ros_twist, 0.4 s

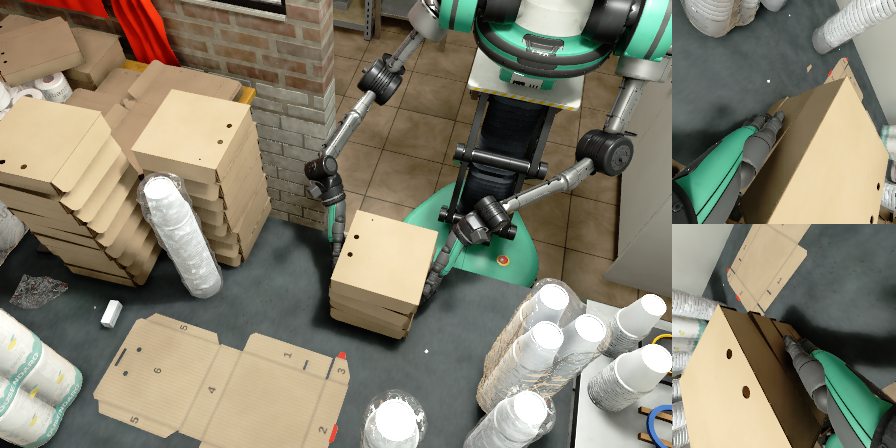R 566 -263 121, 19 95 -26, 57 -32 -75, 30, tips 56 104 74, 27 143 96, 4 155 101, -18 145 97, -40 123 85. L 567 -167 120, 18 -95 -25, -57 -31 76, 30, tips 56 -104 74, 26 -145 94, 4 -154 98, -18 -145 95, -39 -121 88. Base. Camera 1189 -111 1192, -52 -19 -83, -32 95 -2

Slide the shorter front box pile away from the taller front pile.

right_twist: {linear: {x: -0.070, y: 0.032, z: 0.003}, angular: {x: 0.00, y: 0.00, z: 0.00}}
right_gripper: {position: 0.015}
right_thumb: {thumb_x: 0.000, thumb_y: 0.000, thumb_z: 0.000}
right_index: {index_x: 0.000, index_y: -0.002, index_z: 0.003}
right_middle: {middle_x: -0.001, middle_y: -0.004, middle_z: 0.002}
right_ring: {ring_x: 0.001, ring_y: 0.002, ring_z: -0.003}
right_little: {little_x: 0.000, little_y: 0.000, little_z: 0.000}
left_twist: {linear: {x: -0.067, y: 0.032, z: 0.002}, angular: {x: 0.00, y: 0.00, z: 0.00}}
left_gripper: {position: 0.028}
left_thumb: {thumb_x: 0.000, thumb_y: 0.000, thumb_z: 0.000}
left_index: {index_x: 0.002, index_y: 0.001, index_z: 0.003}
left_middle: {middle_x: 0.001, middle_y: 0.001, middle_z: 0.004}
left_ring: {ring_x: 0.000, ring_y: 0.000, ring_z: 0.000}
left_little: {little_x: -0.002, little_y: -0.004, little_z: -0.005}
cmd_vel: {linear: {x: 0.000, y: 0.000}, angular: {z: 0.000}}
